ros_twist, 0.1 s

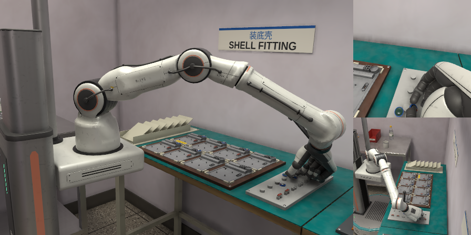R 614 -410 3, -13 49 -86, 99 0 -16, 1, tips 24 50 155, 26 82 157, 9 61 103, -14 57 92, -30 56 83. Base. Camera -341 -998 456, 58 78 -23, 81 -59 2

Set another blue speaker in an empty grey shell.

twist: {linear: {x: 0.000, y: 0.000, z: 0.000}, angular: {x: 0.00, y: 0.00, z: 0.00}}
gripper: {position: 0.001}
thumb: {thumb_x: 0.000, thumb_y: 0.000, thumb_z: 0.000}
index: {index_x: 0.000, index_y: 0.000, index_z: 0.000}
middle: {middle_x: 0.001, middle_y: 0.001, middle_z: -0.025}
ring: {ring_x: 0.000, ring_y: 0.010, ring_z: -0.023}
little: {little_x: -0.005, little_y: -0.002, little_z: -0.010}
cmd_vel: {linear: {x: 0.000, y: 0.000}, angular: {z: 0.00}}
